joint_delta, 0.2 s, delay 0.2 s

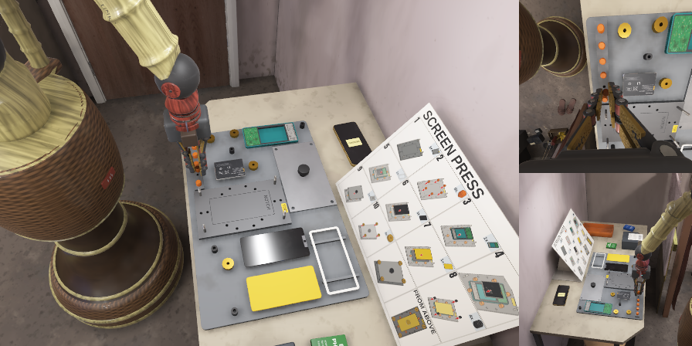R joints -5 7 36 112 1 24 69, 454 38 62, 0 1 -100, 91 42 0, 12. Torso joints 231. Base. Camera 716 -440 779, -12 56 -82, 97 24 2

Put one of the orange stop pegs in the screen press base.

R546553468419498560456495 B500500500
